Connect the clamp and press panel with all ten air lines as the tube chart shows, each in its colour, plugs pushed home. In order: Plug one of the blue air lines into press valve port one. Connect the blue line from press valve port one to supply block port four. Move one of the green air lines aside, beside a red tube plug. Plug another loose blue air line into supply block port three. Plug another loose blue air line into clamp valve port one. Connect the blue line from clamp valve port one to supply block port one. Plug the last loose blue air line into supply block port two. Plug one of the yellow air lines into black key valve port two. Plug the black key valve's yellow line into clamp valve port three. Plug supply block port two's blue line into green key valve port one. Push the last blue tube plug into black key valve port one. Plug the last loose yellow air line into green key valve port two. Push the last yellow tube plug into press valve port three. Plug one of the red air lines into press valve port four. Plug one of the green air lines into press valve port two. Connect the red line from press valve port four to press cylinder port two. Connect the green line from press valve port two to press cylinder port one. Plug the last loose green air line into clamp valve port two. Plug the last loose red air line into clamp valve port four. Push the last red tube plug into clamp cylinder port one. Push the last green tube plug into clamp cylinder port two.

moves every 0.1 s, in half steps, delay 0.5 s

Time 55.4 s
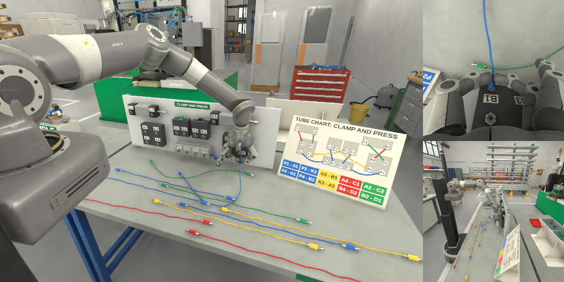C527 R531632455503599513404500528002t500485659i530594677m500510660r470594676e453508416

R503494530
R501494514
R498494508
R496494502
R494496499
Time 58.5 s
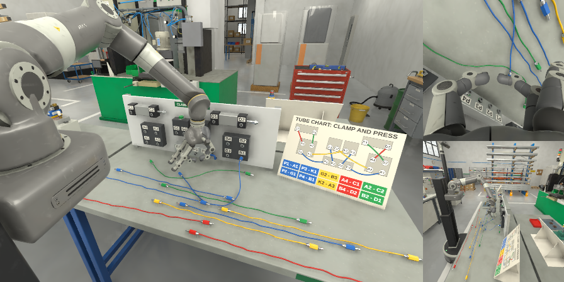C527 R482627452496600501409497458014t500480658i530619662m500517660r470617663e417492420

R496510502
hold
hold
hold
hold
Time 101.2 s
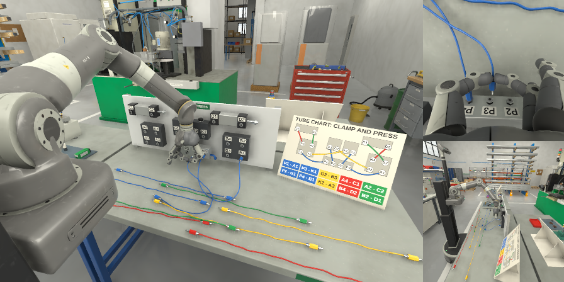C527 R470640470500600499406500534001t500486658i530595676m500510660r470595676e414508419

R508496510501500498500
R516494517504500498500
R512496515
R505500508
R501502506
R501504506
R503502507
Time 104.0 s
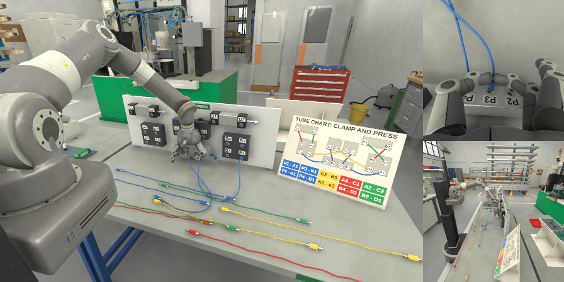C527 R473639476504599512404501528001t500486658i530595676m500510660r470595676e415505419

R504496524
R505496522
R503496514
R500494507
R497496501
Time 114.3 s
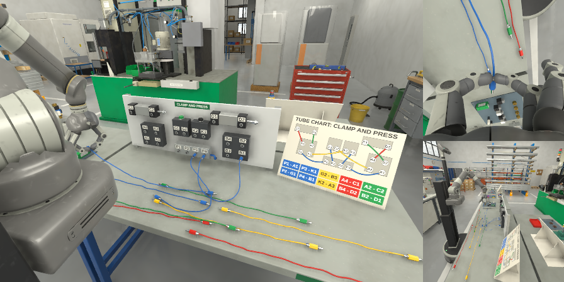C527 R367609447498600498435498424001t500486658i530605671m500511660r470612667e362471374

R531528573500544500500t500513492i500497501m500479486r500495502
R561548573500542500500
R569552563500542500500i500497501m500478485r500496502
R572554556502540501500i500497502r500496502
R574554555502538501500
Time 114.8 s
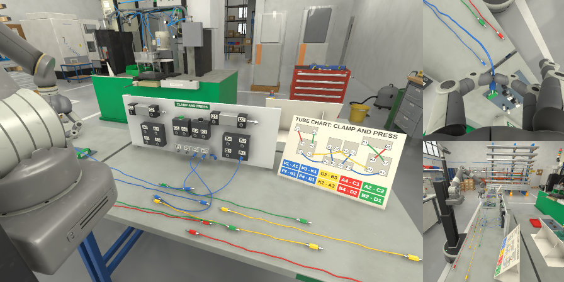C527 R348589443499600500408499460001t500486658i530601674m500511660r470604672e357466360

R575554553500534500500
R575554550501532498500
R575554550503530499500
R574554552503526499500
R574554555500518500500
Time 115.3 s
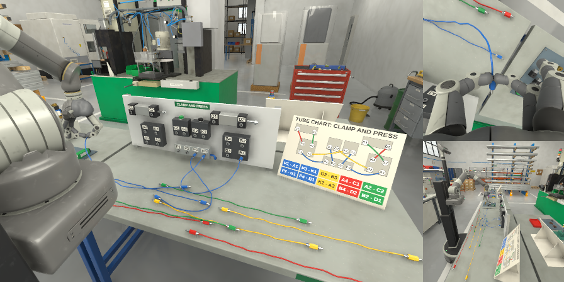C527 R361600461499600500400499499001t500486658i530597675m500511660r470597675e356479377

R570554555502510501500
R564550553502506501500
R555546552
R542540549
R529532544
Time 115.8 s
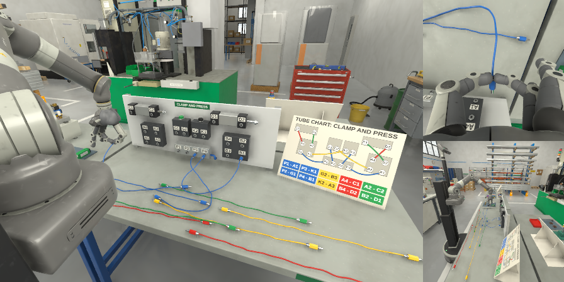C527 R382615475500600500404500529001t500486658i530595676m500511660r470595676e362493394

R519522535
R510514525
R505508515
hold
R500500500
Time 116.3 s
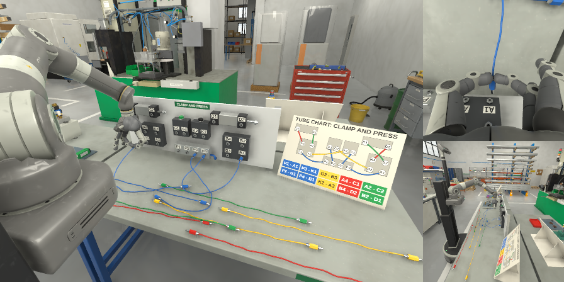C527 R398629490500600499406500535001t500486658i530595676m500511660r470595676e374509409

hold
hold
hold
hold
R505500510501498498500
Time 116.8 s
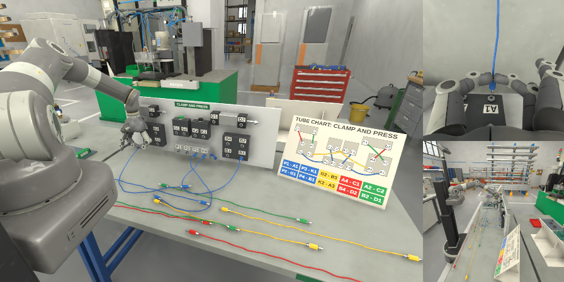C527 R401633496500600500406500534001t500486658i530595676m500511660r470595676e379515413

R512500519
R509500515501500498500
R505500508
R501502506
R503504507
R503502507
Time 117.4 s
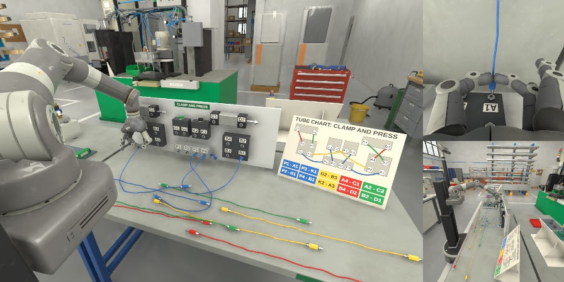C527 R402633497500600500406500533001t500486658i530595676m500511660r470595676e379516413

R502498508502498501500
R499494509510494499500
R499492509517492496500
R499492506512494496500
R500494504
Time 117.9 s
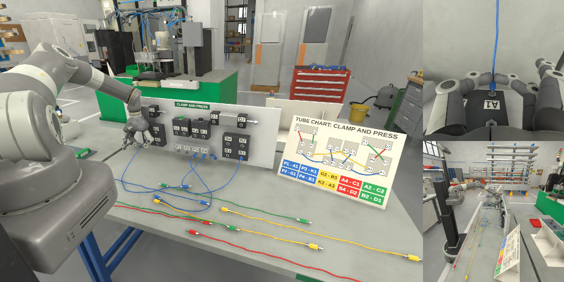C527 R403633500501600501406501534001t500486658i530595676m500511660r470595676e381518414

R500496504503500499500
hold
hold
R501494506503498499500
R504496509504498498500
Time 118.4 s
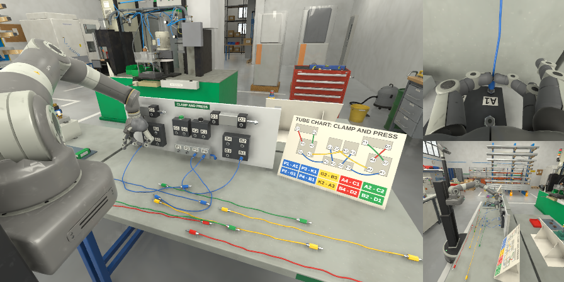C527 R403633501503600508404500529001t500486658i530595676m500510660r470595676e378516412

R503494514507496497500
R504492517508496498500e498492496
R506490520508498498500e506490501
R507490523e510496504
R508490526e510504506
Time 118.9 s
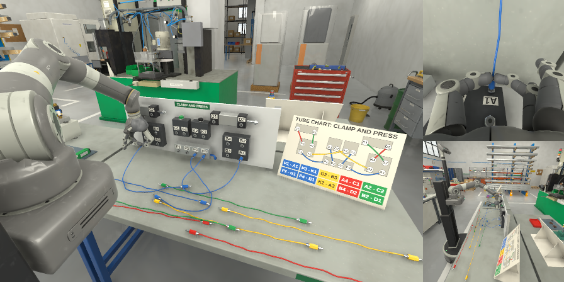C527 R404633501503600509404500529001t500486658i530595676m500510660r470595676e377516412

R509488524e510504506
R508490526e510504506
R505492526e509504505
R508494526e505506503
R509494524
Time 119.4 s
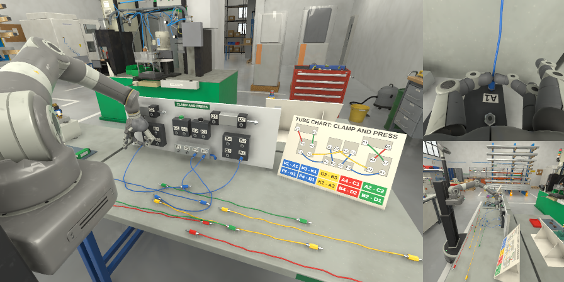C527 R404633503504599512404501528001t500486658i530595676m500510660r470595676e377515412

R504494517
R502494508
R500494504
R498496499
hold
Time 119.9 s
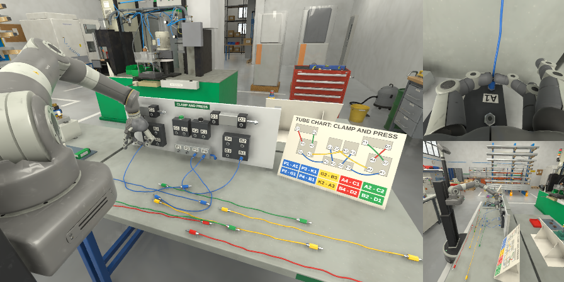C527 R404633503504599512404501528001t500486658i530595676m500510660r470595676e378516412

hold
Rt500510493i500499500m500483489
R497496501t500504498i500499500m500494497
R497496501t500499500i500501500m500501500
R499496502t500498500i500501500m500502500
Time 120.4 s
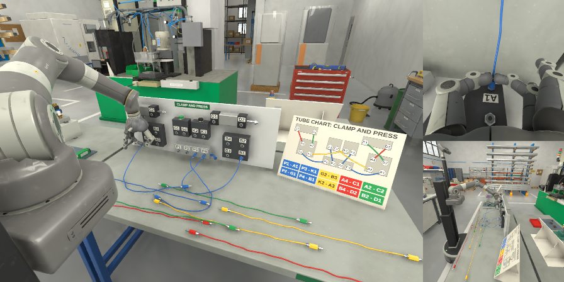C527 R404633503504599513404501528001t500486658i530595676m500510660r470595676e376514411

Rt500497500m500504500
Rt500496499m500505500
Rt500491499i500514492m500509500r500514492
Rt500491500i500517490m500507500r500519489
Rt500492500i500516490r500520488
Rt500499500i500516489r500516489
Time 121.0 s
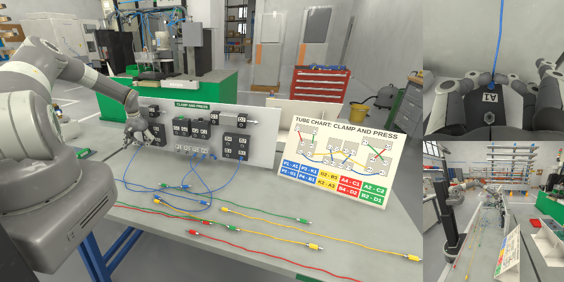C527 R404632503504599514404501528003t500485659i530596676m500511660r470595676e376514411

R499498497t500502500i500513490r500511492
R500486493
R497470486i500503497r500503497
R492464467i500504496
R493466446r500503497
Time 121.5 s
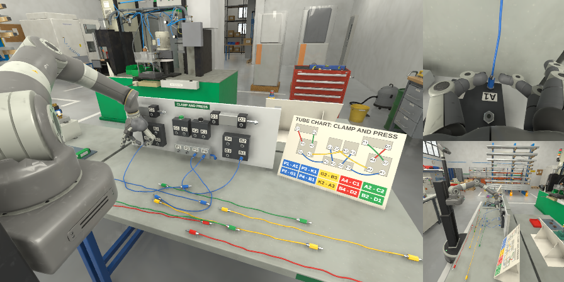C527 R404632503504599514404500527022t500475658i530611668m500520660r470613666e376514411

R516474432497504501500i500505496r500504496
R546482425496510502500
R572494429493512503500i500503497r500505496
R582504435492514505500
R584510439492516505500r500502498
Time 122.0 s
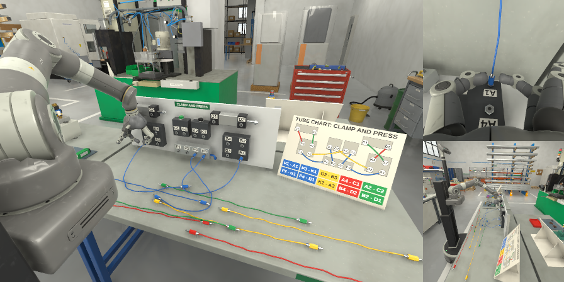C527 R403628501504599514404500527021t500477658i530621660m500521660r470622659e373508408

R588510441492516505500
R588510444492518505500
R590512445493518503500
R589512447493516503500
R589512447495514504500
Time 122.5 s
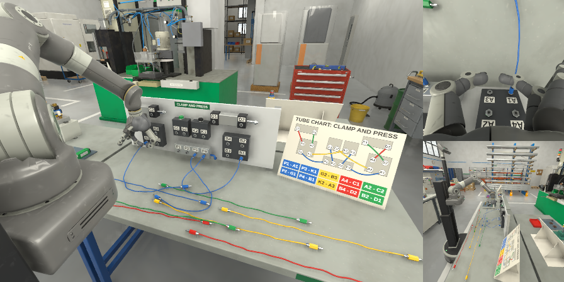C527 R414623482503599511406499534020t500477658i530625657m500521660r470624658e375495404

R589514447495512504500
R586516447496510502500
R577516451497506501500
R565516460
R546524472
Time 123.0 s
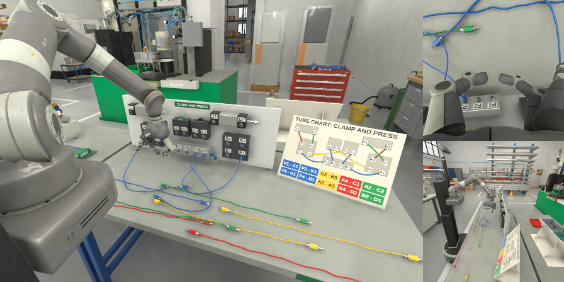C527 R440626464500600505414497550020t500477658i530625657m500521660r470624657e388492408

R528528482
R511520493
hold
hold
hold
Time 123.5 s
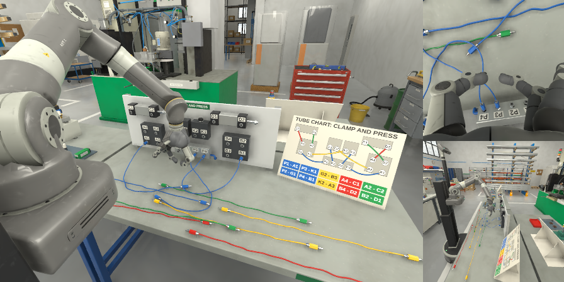C527 R462631450498600502418497557020t500477658i530625657m500521660r470624657e402493413

R500500500
hold
hold
R499516497499498502500
R500536493499494502500
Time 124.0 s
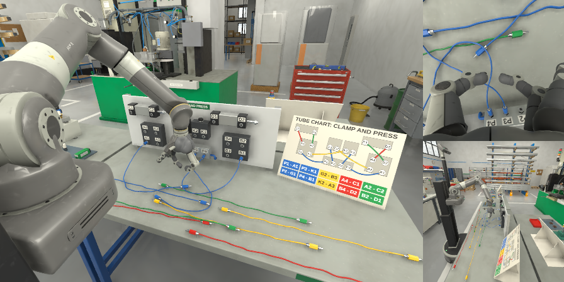C527 R466635448498600502418497557020t500477658i530625657m500521660r470624657e405496414

R500548493500490500500
R499552494502488501500
R499548497
R501540498
R502530501500500500500
R500520500
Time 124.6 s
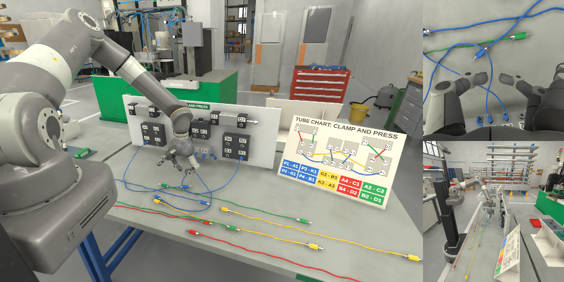C527 R466640447497600501416497554020t500477658i530625657m500521660r470624657e407498416

R498510499
R498504499
hold
hold
hold
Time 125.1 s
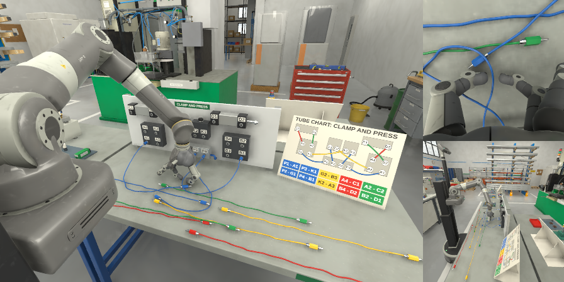C527 R466651447496600502414496550020t500477658i530625657m500521660r470624657e410506419

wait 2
Rt500505500m500494500
hold
Rm500494500
Rt500504500m500494500
Rm500494500
Rt500504500m500494500
Rt500504500m500495500
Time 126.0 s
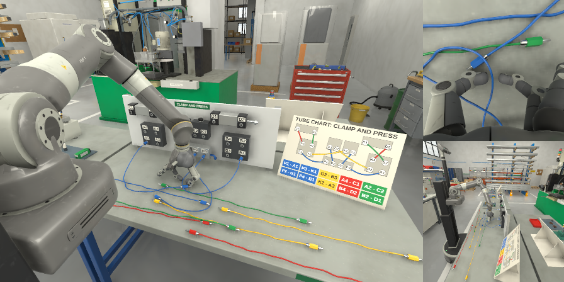C527 R465652447496600502414496550016t500479658i530625657m500518661r470624657e410507419

Rt500505499
R502492501t500505499m500498499
R503474499t500505499
R512462496500496500500t500500499i500499501m500497498
R531462491500492500500t500502498i500496504m500492496r500496503
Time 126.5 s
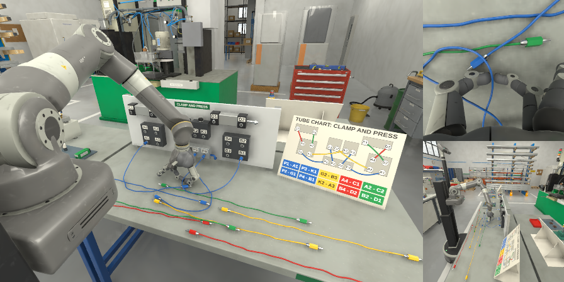C527 R465652447496600502414496550002t500484658i530625657m500509661r470624657e410507419

R553472486500488500500t500505496i500493506m500488493r500493506
R567486482500482500500t500508495i500493506m500486492r500492506
R564498483500482500500i500492506r500492506
R556508485500486500500i500492506r500492506
R540516489500490500500i500492506r500492505
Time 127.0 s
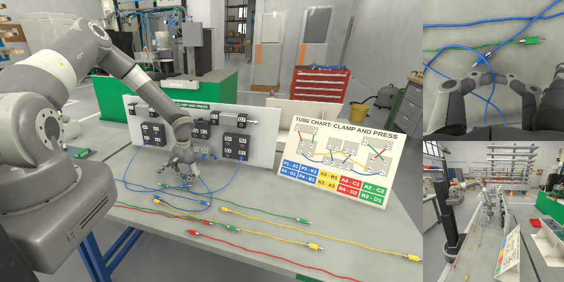C527 R467646446497600502413496548000t500488658i530625657m500508660r470624657e410504418

R520526494i500492505r500492505
R507522500i500492505r500492505
R501510498i500493504r500492505
Ri500493504r500492505
Rr500493504
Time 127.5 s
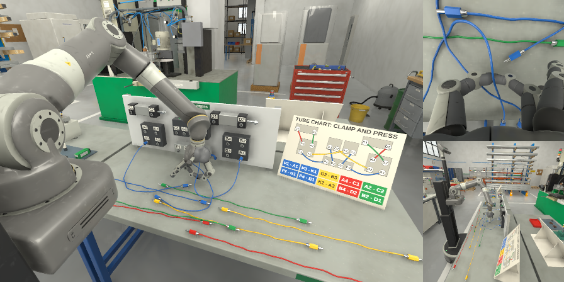C527 R483645442496600501407496535000t500488657i530613666m500505660r470612667e421503418

R500500500i500496502r500495502
Rt500505497i500500499m500491494r500500499
R502498501t500493501i500511493m500506498r500513493
R503494499t500481501i500522486m500523500r500523486
R504490498t500476501i500519487m500528501r500520487
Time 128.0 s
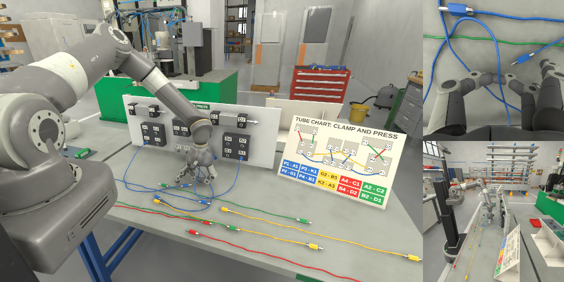C527 R485648441496600501406496534000t500488657i530603673m500505660r470601674e424507419

R504488498i500514489r500514489
R504486498i500505496r500508493
R506484499
R506482499i500503497
R506482499
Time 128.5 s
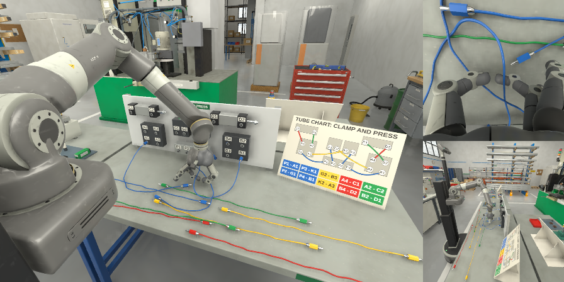C527 R485647441496600501406496534017t500478658i530616664m500519659r470614666e424507419

R506484499
R506486499
R504488498
R503490499
R503492499
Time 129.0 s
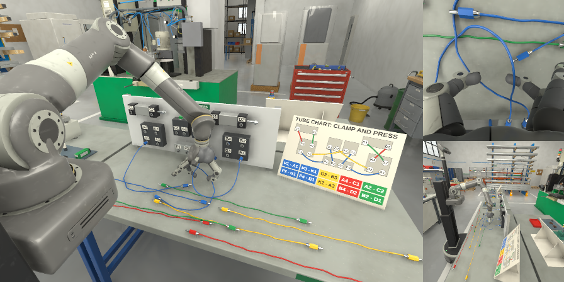C527 R487643441496600502406496534048t500463658i530624658m500534660r470624657e424504418

hold
hold
hold
R503500499504500512500t500497506m500509513
R506500499509500524500t500492513m500508513
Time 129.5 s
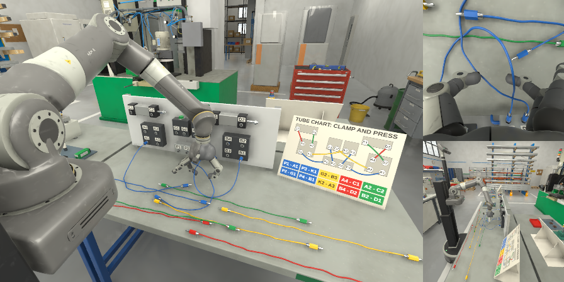C527 R488640440496600502406496534048t500463658i530625657m500535660r470624657e424501417

R509500496510500530500t500492513m500507511
R507500497510500530500m500502504
R506500499511500528500t500498503
R507502497511500528500
R509502496510500530500
R508500498509500527500
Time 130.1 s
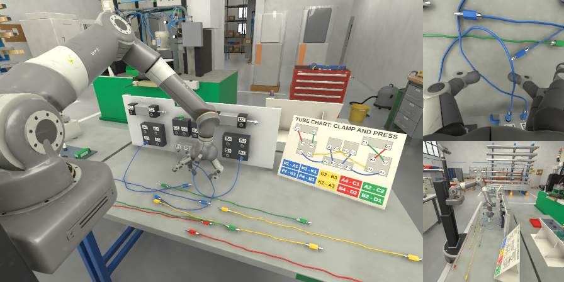C527 R488640440488599504407487534060t500459664i530625657m500542671r470624657e431500416

R503500499507500516500
R500500500
hold
hold
R501488498t500496503m500503503
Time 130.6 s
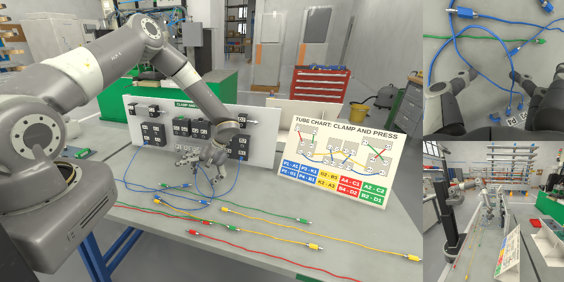C527 R489640440462592513414460531068t500453673i530625657m500545675r470624657e453503411

R501476498
R503470499t500497503
R503470499m500500501
R503472499
R503472499
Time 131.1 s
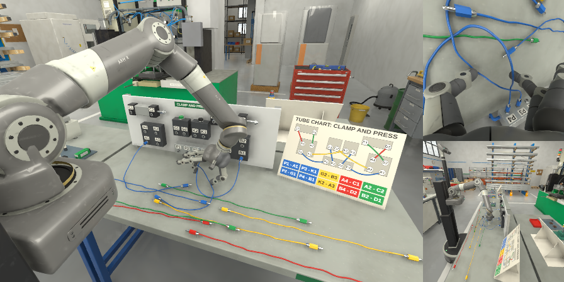C527 R490640440456588516417453530067t500454672i530625657m500545675r470624657e458504409

R501472498
R501474498
R500484500
hold
hold
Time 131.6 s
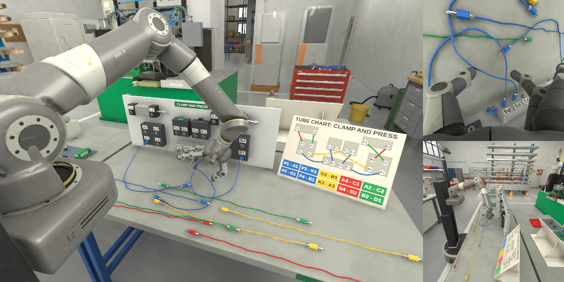C527 R491632439456588516417453530074t500450676i530625657m500548678r470624657e457499408

hold
R485488498498516496500t500504495m500496495
R467482496493534489500t500509490m500488484
R456490494490548482500t500512484m500488483
R455506493486556480500t500512486m500490488
